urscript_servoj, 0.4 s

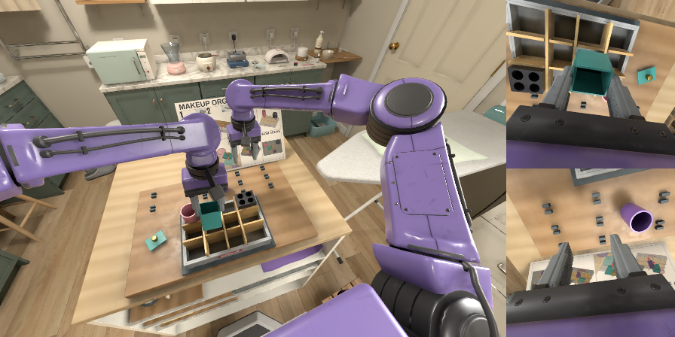R joints 127 28 51 82 -27 -93 71, 568 -176 166, 0 0 -100, 8 100 0, 55. L joints 134 5 59 93 -13 -92 88, 414 -22 170, -11 9 -99, 8 99 9, 51. Torso joints 698. Base. Camera 126 -30 585, 65 -26 -71, -37 -93 0
servoj([2.2142, 0.4952, 0.8870, 1.4327, -0.4765, -1.6229, 1.2425]) # right
rq_move(105) # right
servoj([2.3349, 0.0837, 1.0369, 1.6170, -0.2290, -1.6046, 1.5445]) # left
rq_move(117) # left
set_torso([0.698])
set_base([0.000, 0.000, 0.0000])

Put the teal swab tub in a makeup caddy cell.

servoj([2.3262, 0.0816, 1.0299, 1.6238, -0.2456, -1.5823, 1.5392]) # left
rq_move(144) # left
set_base([0.000, 0.000, 0.0004])
